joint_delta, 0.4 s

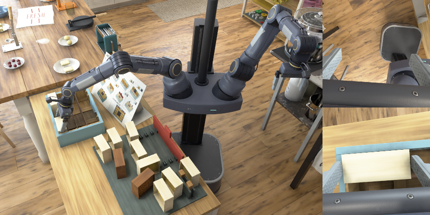R joints 41 48 -49 65 46 39 -30, 320 -787 121, 18 -36 -91, -89 -46 0, 110. L joints 0 -1 0 84 -20 97 -2, 363 328 456, 0 0 -100, 0 -100 0, 110. Torso joints 573. Base. Camera 1408 -217 1314, -72 -1 -70, -4 100 2

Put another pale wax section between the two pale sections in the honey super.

R369447436584451493565500 L500501500498500501500500
